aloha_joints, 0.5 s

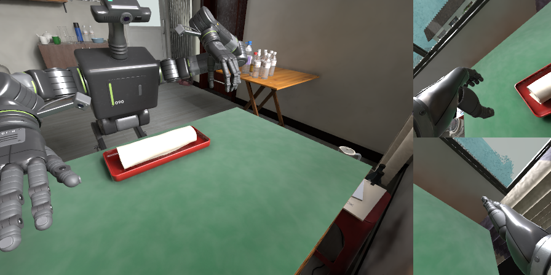R joints 130 58 -100 104 -136 51 -114, 707 -276 129, 51 0 -86, 86 0 51, 28, tips 56 104 75, 26 140 101, 4 153 102, -18 145 97, -40 123 85. L joints 133 58 -71 125 81 -96 64, 495 209 187, 14 0 -99, -99 2 -14, 75, tips 15 -2 125, 21 -92 125, 4 -92 125, -12 -92 122, -28 -93 108. Torso joints 80. Base. Camera 961 -208 368, -67 53 -53, 60 80 3
[2.322, 1.008, -1.234, 2.178, 1.414, -1.677, 1.113, 0.78, 0.015, -0.002, 0.125, 0.021, -0.092, 0.125, 0.004, -0.092, 0.125, -0.012, -0.092, 0.122, -0.028, -0.093, 0.108, 2.268, 1.013, -1.753, 1.811, -2.374, 0.895, -1.998, 0.29, 0.056, 0.104, 0.075, 0.026, 0.140, 0.101, 0.004, 0.153, 0.102, -0.018, 0.145, 0.097, -0.040, 0.123, 0.085, 0.080, 0.000, 0.000, 0.000]

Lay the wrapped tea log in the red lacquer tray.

done
